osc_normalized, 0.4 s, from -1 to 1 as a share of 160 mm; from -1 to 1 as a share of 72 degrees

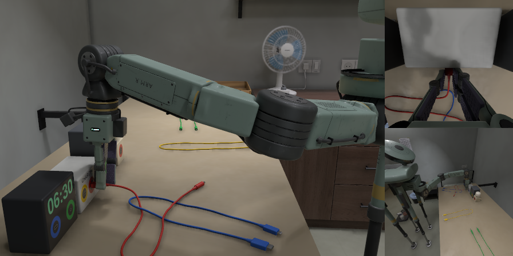R 807 132 50, 6 1 -100, 0 -100 -1, 16. Base. Camera 560 814 354, 8 -96 -26, -100 -8 0

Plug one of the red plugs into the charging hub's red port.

[-0.004, -0.001, 0.000, 0.000, 0.000, 0.000, 0.53, 0.000, 0.000, 0.000]
